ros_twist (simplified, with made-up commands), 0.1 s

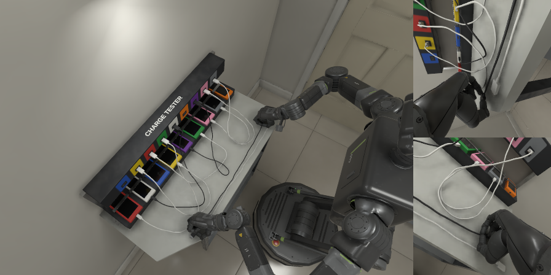R 429 -175 3, 0 0 -100, 100 -8 0, 0, tips 17 39 105, 20 53 107, 7 44 70, -10 41 63, -21 39 57. L 488 425 14, 16 69 -71, -97 23 0, 4, tips 18 -33 106, 19 -60 108, 7 -43 69, -10 -40 62, -21 -40 56. Base. Camera 376 510 1049, 22 -42 -88, -89 -46 -1

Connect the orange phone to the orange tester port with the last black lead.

right_twist: {linear: {x: 0.007, y: 0.000, z: 0.056}, angular: {x: 0.00, y: 0.00, z: 0.00}}
right_gripper: {position: 0.000}
right_thumb: {thumb_x: 0.000, thumb_y: 0.000, thumb_z: 0.000}
right_index: {index_x: 0.000, index_y: 0.000, index_z: 0.000}
right_middle: {middle_x: 0.000, middle_y: 0.000, middle_z: 0.000}
right_ring: {ring_x: 0.000, ring_y: 0.009, ring_z: -0.004}
right_little: {little_x: -0.008, little_y: 0.010, little_z: -0.001}
left_twist: {linear: {x: -0.006, y: 0.000, z: 0.042}, angular: {x: 0.00, y: 0.00, z: 0.00}}
left_gripper: {position: 0.000}
left_thumb: {thumb_x: 0.000, thumb_y: 0.000, thumb_z: 0.000}
left_index: {index_x: 0.000, index_y: 0.000, index_z: 0.000}
left_middle: {middle_x: 0.000, middle_y: 0.000, middle_z: -0.018}
left_ring: {ring_x: 0.000, ring_y: 0.001, ring_z: -0.016}
left_little: {little_x: 0.000, little_y: 0.000, little_z: 0.000}
cmd_vel: {linear: {x: 0.000, y: 0.000}, angular: {z: 0.00}}
